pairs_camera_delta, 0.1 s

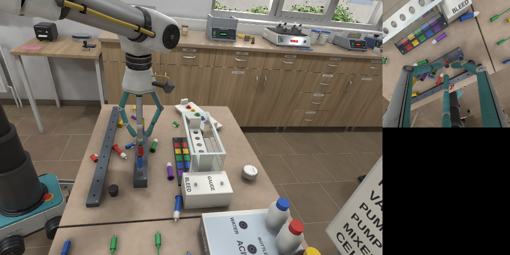R -144 23 641, -10 83 55, -78 28 -56, 30, tips 0 -21 199, 19 11 200, -18 11 199. Base. Camera 526, 10 -83 -55

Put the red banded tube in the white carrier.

position x=-1 y=+6 z=+4 grip=+1 thumb thumb_x=+0 thumb_y=+0 thumb_z=+0 index index_x=+0 index_y=+0 index_z=+0 middle middle_x=+0 middle_y=+0 middle_z=+0 | base forward=+0 left=+0 turn_left=+0.0
